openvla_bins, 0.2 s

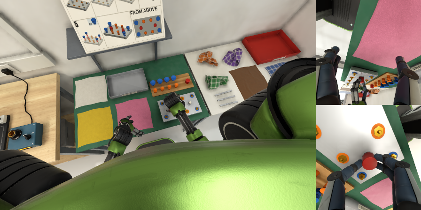R 87 15 927, -4 44 90, -25 87 -43, 23, tips 0 -19 144, 12 21 146, -12 21 146. L -149 137 856, 28 15 95, -58 -76 29, 126, tips 0 75 145, 12 -74 147, -12 -74 147. Base. Head -15 69. Camera 1730, 0 -36 -93

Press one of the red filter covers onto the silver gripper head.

128 128 128 128 128 128 57 128 103 139 128 150 136 128 151 136 128 128 128 128 128 128 255 128 128 128 128 128 128 128 128 128 128 128 128 128 128
